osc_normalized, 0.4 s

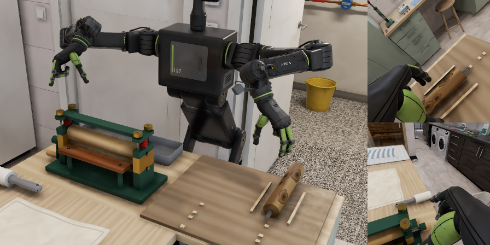R 539 -235 1133, 39 42 -82, 76 -65 3, 71, tips 15 -13 123, 16 104 124, 6 44 74, -10 40 65, -21 39 59. L 480 453 1040, 6 -5 -100, -27 -96 4, 75, tips 15 -2 124, 24 -92 126, 6 -92 125, -10 -40 66, -21 -39 60. Base. Camera 1625 722 1648, -82 -39 -42, -45 90 3

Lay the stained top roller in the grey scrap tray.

[-0.384, -0.424, 0.093, -0.332, 0.239, 0.377, -0.48, 0.000, 0.000, 0.000, 0.000, 0.000, 0.000, 0.000, 0.000, 0.000, 0.000, 0.000, 0.000, 0.000, 0.000, 0.000, -0.142, 0.307, -0.372, 0.050, 0.074, 0.302, -0.57, 0.000, 0.000, 0.000, 0.000, 0.000, 0.000, 0.000, 0.000, 0.000, 0.000, 0.000, 0.000, 0.000, 0.000, 0.000, 0.000, 0.000, 0.000]
